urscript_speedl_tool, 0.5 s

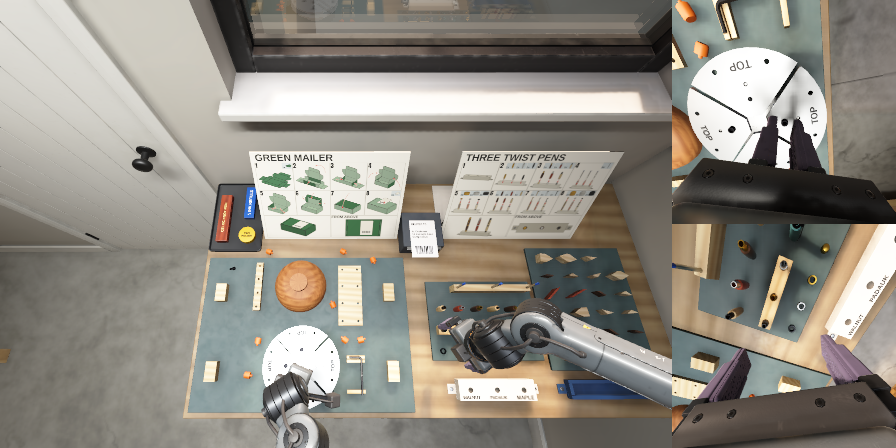R 299 824 3, 0 100 0, 51 0 -86, 94. L -91 861 -88, 0 100 1, -36 1 -93, 20. Base. Head 0 69. Camera 1813, 0 93 36, 100 0 0

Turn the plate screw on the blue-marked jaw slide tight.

speedl(in_tool([0.000, 0.000, 0.000, 0.00, 0.00, 0.00]), a=5) # right
rq_move(0) # right
speedl(in_tool([0.002, 0.000, 0.023, -0.02, -0.01, 0.00]), a=5) # left
rq_move(202) # left
set_base([0.000, 0.000, 0.000])
set_head([0.00, 0.00])
